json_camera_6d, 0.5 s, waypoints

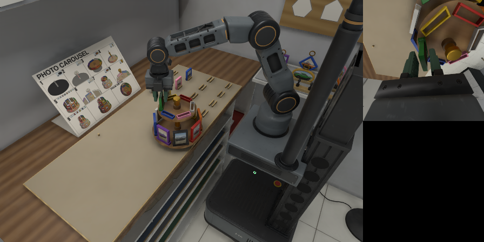R -78 -93 915, 0 73 68, 100 5 -6, 27. Base. Camera 770, -1 -72 -69
{"arm": {"position": [-0.078, -0.093, 0.915], "rotation": [0.076, -0.683, 0.726, 0.997, 0.050, -0.058], "gripper": 0.027}, "base": [0.000, 0.000, 0.000]}

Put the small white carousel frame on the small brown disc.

{"arm": {"position": [-0.083, -0.138, 0.902], "rotation": [0.115, -0.681, 0.724, 0.993, 0.078, -0.085], "gripper": 0.027}, "base": [0.000, 0.000, 0.000]}
